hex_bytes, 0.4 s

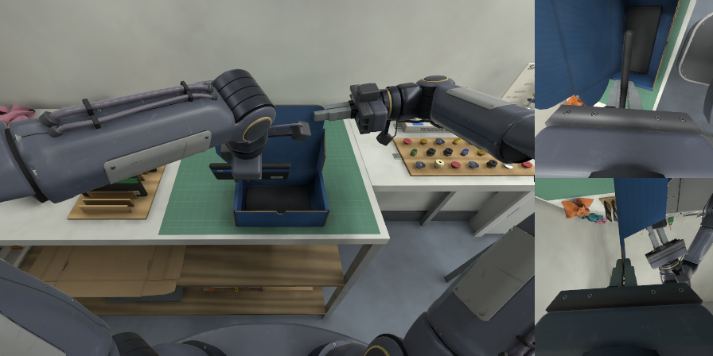R 110 321 458, -99 17 0, 0 0 -100, 2. L -35 388 369, -1 91 41, 1 41 -91, 11. Base. Head 0 49. Camera 1379, 0 75 66, 100 0 0

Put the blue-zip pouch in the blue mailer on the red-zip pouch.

800800800800800800FF1AC481A9A49847FA7EEEA4800800800800800
